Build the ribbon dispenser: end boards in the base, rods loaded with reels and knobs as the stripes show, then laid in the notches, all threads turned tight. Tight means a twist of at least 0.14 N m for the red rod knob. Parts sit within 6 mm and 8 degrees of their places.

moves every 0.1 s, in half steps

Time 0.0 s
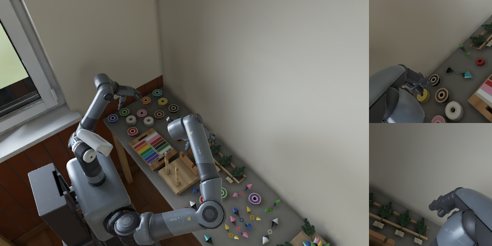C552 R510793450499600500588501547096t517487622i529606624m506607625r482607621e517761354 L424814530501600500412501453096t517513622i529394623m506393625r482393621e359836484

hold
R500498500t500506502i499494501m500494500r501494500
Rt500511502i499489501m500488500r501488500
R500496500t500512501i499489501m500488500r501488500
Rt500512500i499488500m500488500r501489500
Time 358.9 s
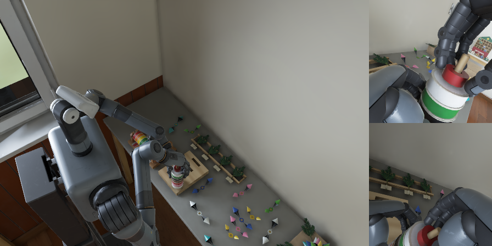C552 R485823438499600500599501514038t516520623i526574625m506575625r485570621e457804349 L486843439499550413400502502051t519487623i527420625m506418624r485424621e389777502

Ri500503500m500502500
R502502500500496500500
R502502500500478500500
R502502502500456502500e534490461
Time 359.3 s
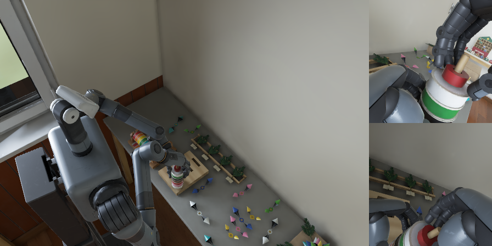C552 R485823438499600500598501521043t517517623i526577625m506577625r485577621e458804347 L486843439499550413400502502051t519487623i527420625m506418624r485424621e389777502

R504500501500426502500
R504502499500400502500
R502502498500390502500e583458420
R502500500500388500500
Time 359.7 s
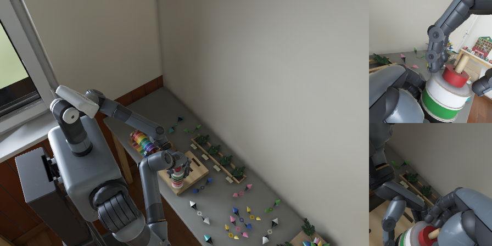C552 R485823437499600499563502578043t517517623i526577625m506577625r485577621e473798332 L486843439499550413400502502051t519487623i527420625m506418624r485424621e389777502

R502498500502388502500
R504498501502388502500
R506500501502388502500
R506500501502394502500
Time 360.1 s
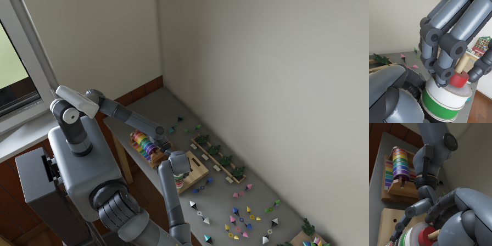C552 R485823437500600499482501598043t517517623i526577625m506577625r485577621e494782325 L486843439499550413400502502051t519487623i527420625m506418624r485424621e389777502

R506496503502416502500
R504498503502440502500
R502500500499468504500
R502500500500490502500
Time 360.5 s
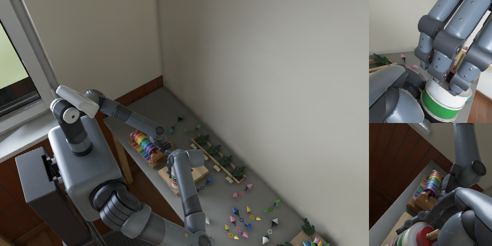C552 R485823437499600500439500579043t517517623i526577625m506577625r485577621e503773331 L486843439499550413400502502051t519487623i527420625m506418624r485424621e389777502

hold
hold
hold
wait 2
R504502503
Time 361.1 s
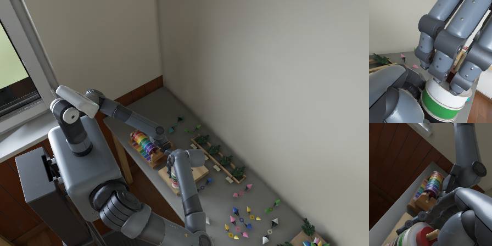C552 R485823437499600500439499579043t517517623i526577625m506577625r485577621e504773331 L486843439499550413400502502051t519487623i527420625m506418624r485424621e389777502

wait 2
R502502500
hold
Rt500505501i499495500m500495500r500495500
R502502498
